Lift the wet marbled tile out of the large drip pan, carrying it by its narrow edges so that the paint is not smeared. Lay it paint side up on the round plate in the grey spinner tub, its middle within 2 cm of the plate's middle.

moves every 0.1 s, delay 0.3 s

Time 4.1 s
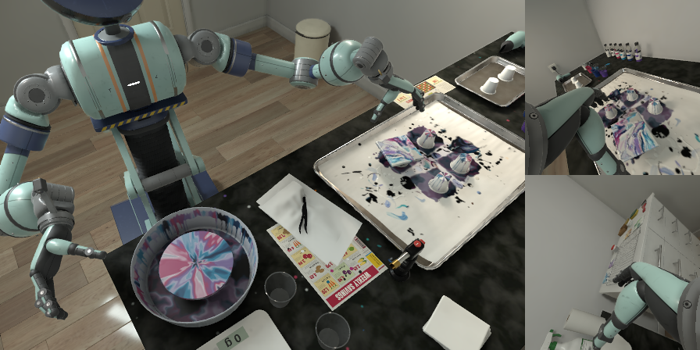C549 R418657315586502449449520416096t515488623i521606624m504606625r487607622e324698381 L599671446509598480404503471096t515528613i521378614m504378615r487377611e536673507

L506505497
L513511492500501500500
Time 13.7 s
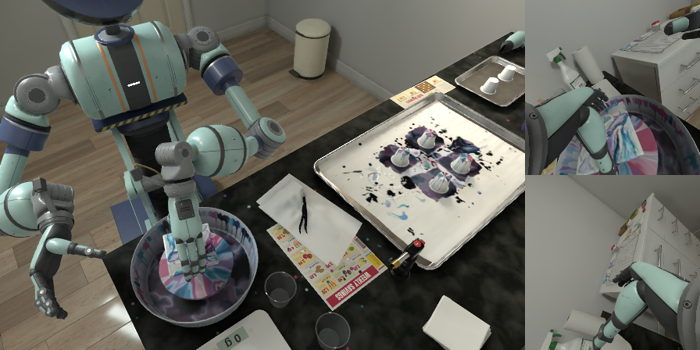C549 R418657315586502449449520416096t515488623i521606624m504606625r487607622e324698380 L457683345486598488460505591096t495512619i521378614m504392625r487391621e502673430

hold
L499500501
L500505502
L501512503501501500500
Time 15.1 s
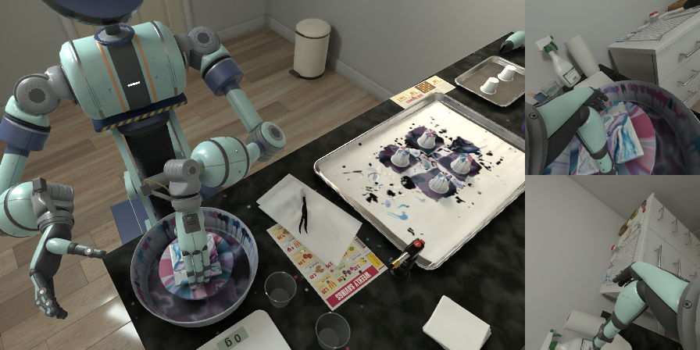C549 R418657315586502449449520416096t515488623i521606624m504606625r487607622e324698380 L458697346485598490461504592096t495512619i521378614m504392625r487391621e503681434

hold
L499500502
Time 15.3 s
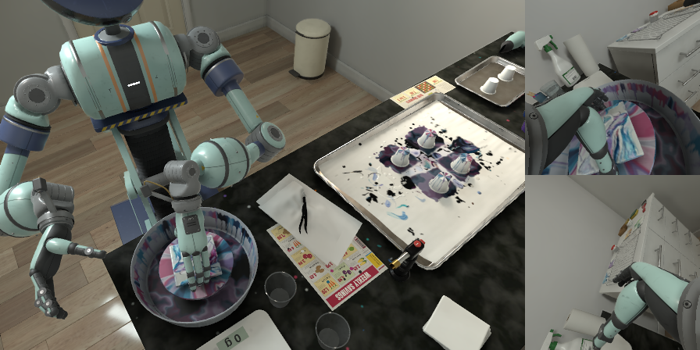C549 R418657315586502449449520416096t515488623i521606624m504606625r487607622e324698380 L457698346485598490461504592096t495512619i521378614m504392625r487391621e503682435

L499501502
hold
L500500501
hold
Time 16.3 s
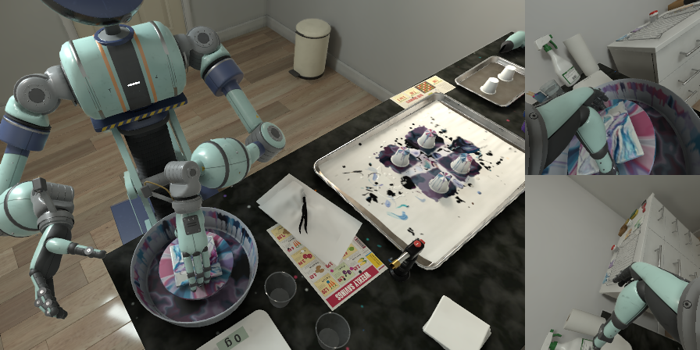C549 R418657315586502449449520416096t515488623i521606624m504606625r487607622e324698380 L458699346485598490461504592096t495512618i521378614m504390624r487389621e503682435

Lt500500501r500503501
L499499501
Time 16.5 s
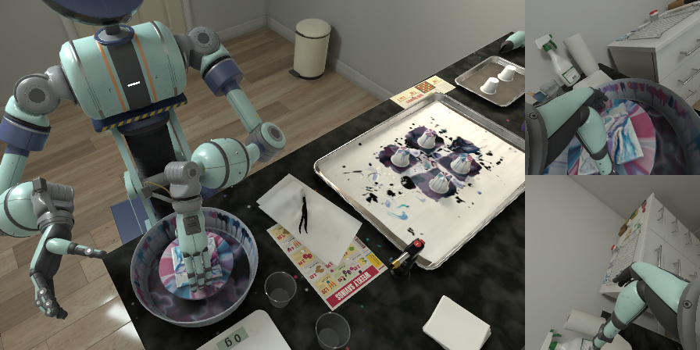C549 R418657315586502449449520416096t515488623i521606624m504606625r487607622e324698380 L458699346485598490461504592096t495519616i521378614m504383622r486381618e503682435

Lt499507496
Lt498506496
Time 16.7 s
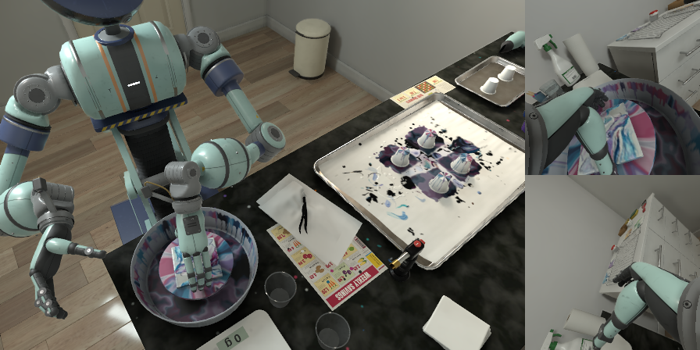C549 R418657315586502449449520416096t515488623i521606624m504606625r487607622e324698380 L458699346485598490461504592096t497521616i521378614m504381622r486381617e503682435

Lt499504497
Lt500500501
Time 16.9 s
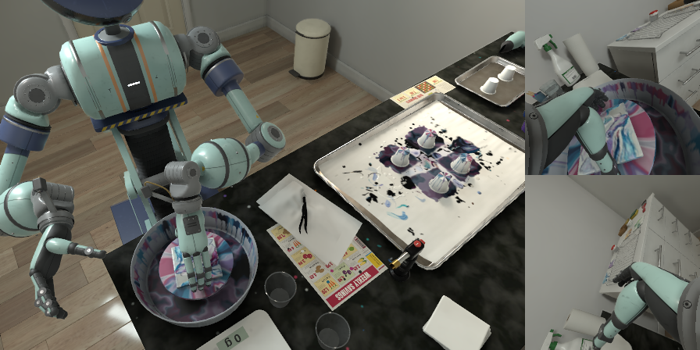C549 R418657315586502449449520416096t515488623i521606624m504606625r487607622e324698380 L458699346485598490461504592096t497518618i521378614m504382623r486383618e503682435

Lt501498502
hold
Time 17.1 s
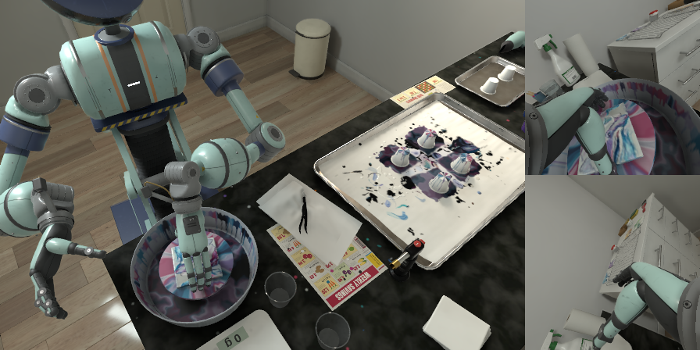C549 R418657315586502449449520416096t515488623i521606624m504606625r487607622e324698380 L457699346485598490461504592096t496523615i521378614m504382623r486383618e503682435

L499495501t499506497e501494497
L499489501t498506496e501492496
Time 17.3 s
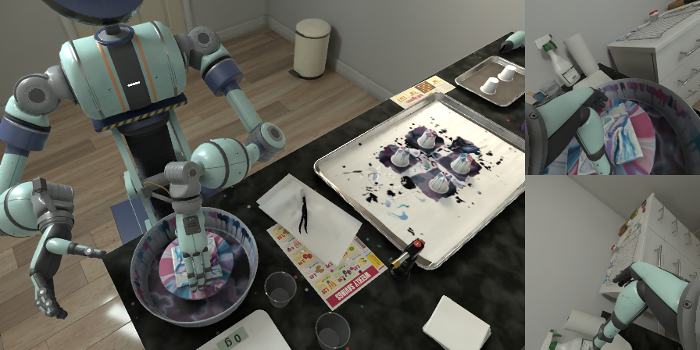C549 R418657315586502449449520416096t515488623i521606624m504606625r487607622e324698380 L457699346485598490461504592096t496522615i521378614m504382623r486383618e503682435

L500480502t499505497
L499473503499500500500t500502499
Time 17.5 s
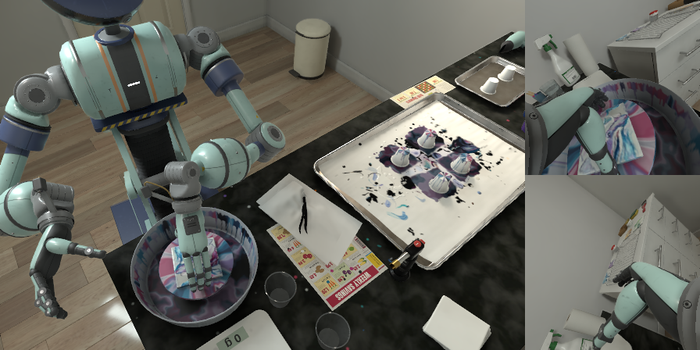C549 R418657315586502449449520416096t515488623i521606624m504606625r487607622e324698380 L457699346485598490461504592096t497518618i521378614m504382623r486383618e503682435

L499468505495500500500
L499466507489500500500t501499501
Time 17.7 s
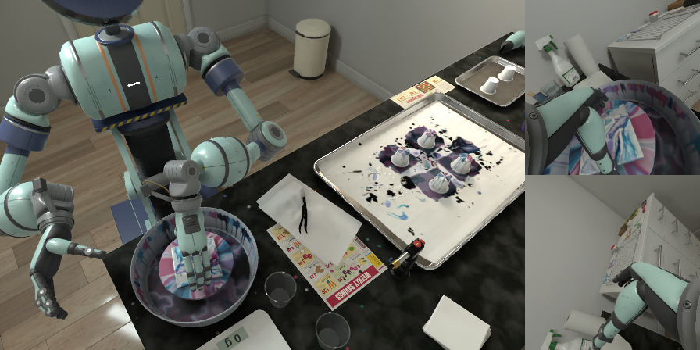C549 R418657315586502449449520416096t515488623i521606624m504606625r487607622e324698380 L457697346485598490461504592096t496521616i521378614m504382623r486383618e503680434

L500467512486500500500
L499470516485500500500
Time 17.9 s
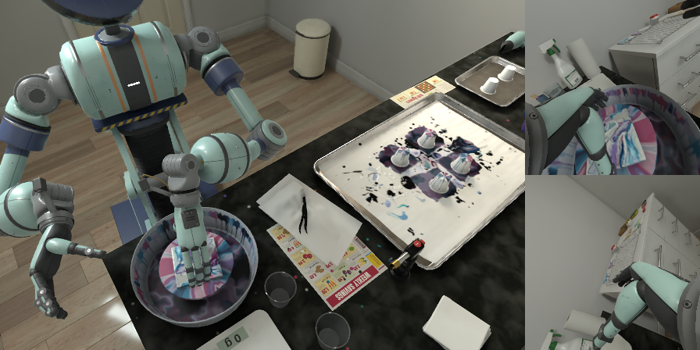C549 R418657315586502449449520416096t515488623i521606624m504606625r487607622e324698380 L457691346485598489461504592096t496524614i521378614m504382623r486383618e504678433

L499475517486500500500
L499481517488500500500
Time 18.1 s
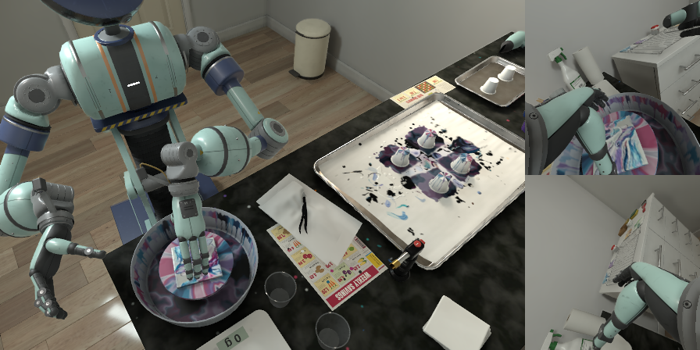C549 R418657315586502449449520416096t515488623i521606624m504606625r487607622e324698380 L457684347485597482461511591096t496523615i521378614m504382623r486383618e505676434

L499487514491500500500
L499492510494500500500
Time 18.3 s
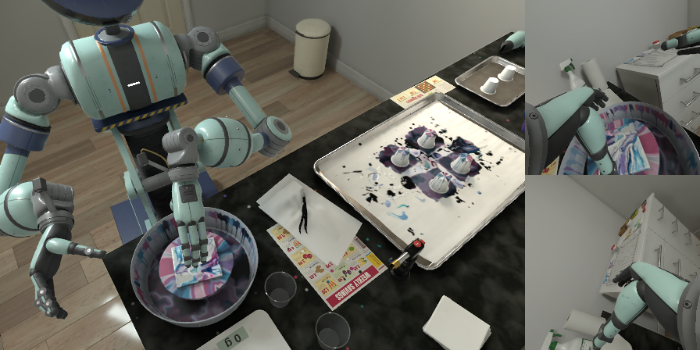C549 R418657315586502449449520416096t515488623i521606624m504606625r487607622e324698380 L458677350486594471461522589096t497522616i521378614m504382623r486383618e507677436

L499496505
L499498502499501500500
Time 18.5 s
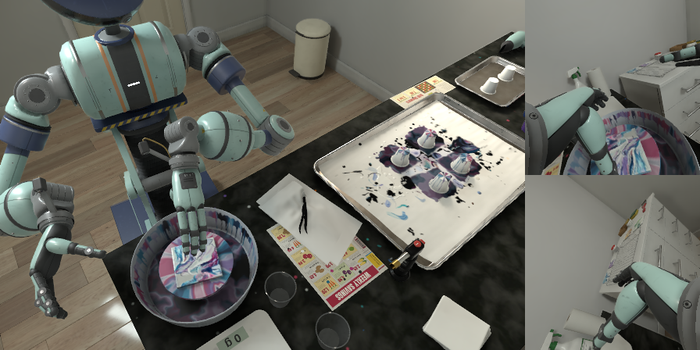C549 R418657315586502449449520416096t515488623i521606624m504606625r487607622e324698380 L457673353486591462461530587096t497522616i521378614m504382623r486383618e509678438

Le502498501
L499499501500500500500
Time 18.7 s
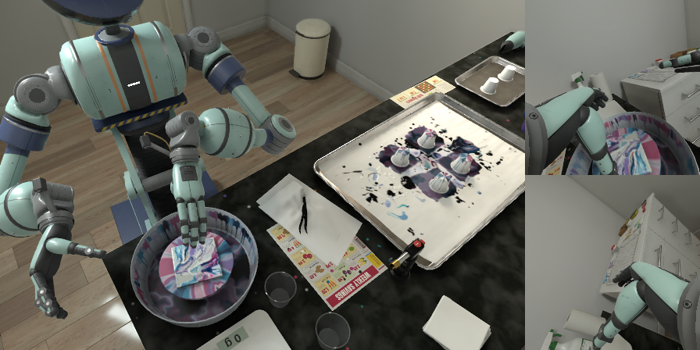C549 R418657315586502449449520416096t515488623i521606624m504606625r487607622e324698380 L457671355486589457461535585096t497522616i521378614m504382623r486383618e510679440

hold
hold
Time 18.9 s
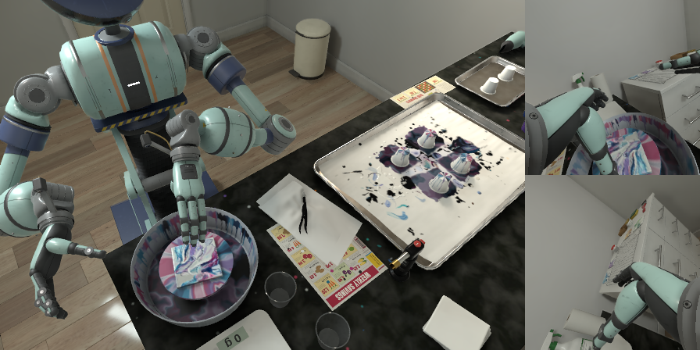C549 R418657315586502449449520416096t515488623i521606624m504606625r487607622e324698380 L457671355486589457461535585096t497522616i521378614m504382623r486383618e511679440

hold
hold
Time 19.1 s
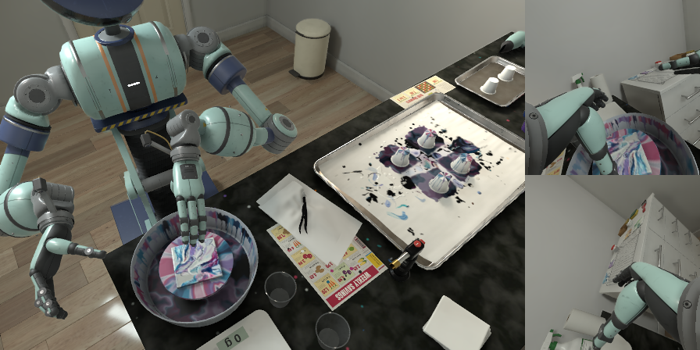C549 R418657315586502449449520416096t515488623i521606624m504606625r487607622e324698380 L457671355486589456461535585096t497522616i521378614m504382623r486383618e511678440

hold
hold
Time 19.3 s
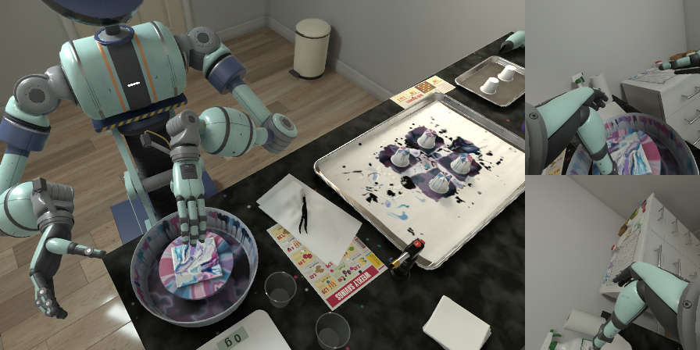C549 R418657315586502449449520416096t515488623i521606624m504606625r487607622e324698380 L457671355486589457461535585096t497522616i521378614m504382623r486383618e511678440

hold
hold
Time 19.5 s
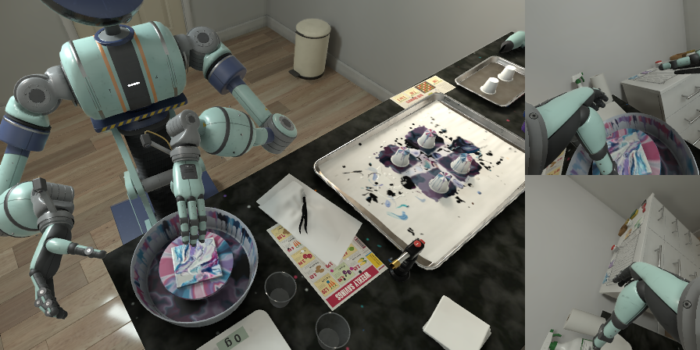C549 R418657315586502449449520416096t515488623i521606624m504606625r487607622e324698380 L457671355486589457461535585096t497522616i521378614m504382623r486383618e511678440

hold
hold
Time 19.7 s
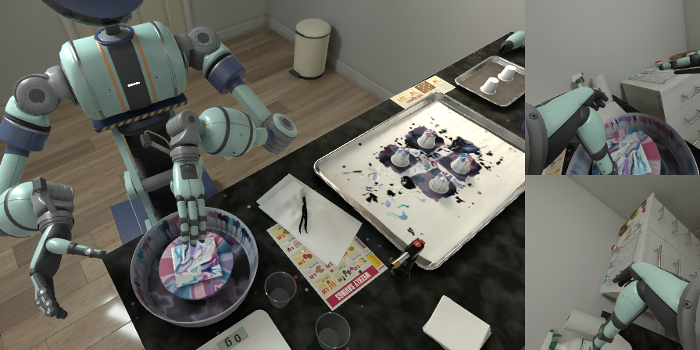C549 R418657315586502449449520416096t515488623i521606624m504606625r487607622e324698380 L457671355486589457461535585096t497522616i521378614m504382623r486383618e511678440

hold
hold
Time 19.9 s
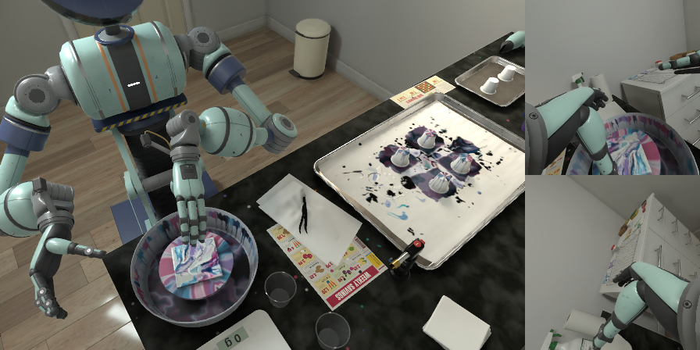C549 R418657315586502449449520416096t515488623i521606624m504606625r487607622e324698380 L457671355486589457461535585096t497522616i521378614m504382623r486383618e511678440

done
